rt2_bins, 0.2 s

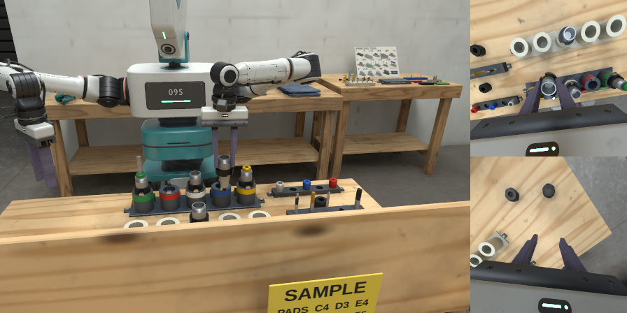R 432 -358 176, 0 0 -100, -75 -66 0, 58. L 415 138 193, 0 0 -100, -4 -100 0, 37. Base. Camera 1347 31 611, -91 14 -39, 14 99 1

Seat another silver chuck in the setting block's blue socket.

0 128 128 128 128 128 128 140 108 128 128 128 128 99 254 128 128 128
